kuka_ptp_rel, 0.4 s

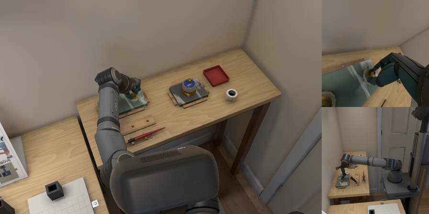R joints -67 58 -88 86 31 66 52, 540 32 41, 0 1 -100, 43 -90 -1, 9, tips 12 24 104, 14 55 105, 6 37 54. Torso joints 349. Base. Camera -182 220 941, 55 -23 -80, -41 -91 -2

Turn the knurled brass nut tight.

PTP_REL {A1 8.64, A2 3.89, A3 1.01, A4 -13.08, A5 0.50, A6 15.57, A7 16.80}
GRIP(0.0)
